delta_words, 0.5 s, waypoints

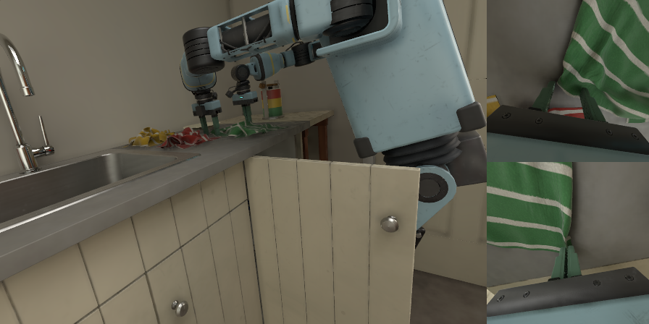R 10 124 1202, 7 99 9, -82 0 57, 3. L -145 140 1016, 5 100 8, 83 0 -56, 49. Base. Camera 1064, -3 26 96, 99 12 0

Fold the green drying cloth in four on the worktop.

R right 0 tipaway 0 close 3 L left 4 down 3 away 3 tipaway 0 open 1 B500500500
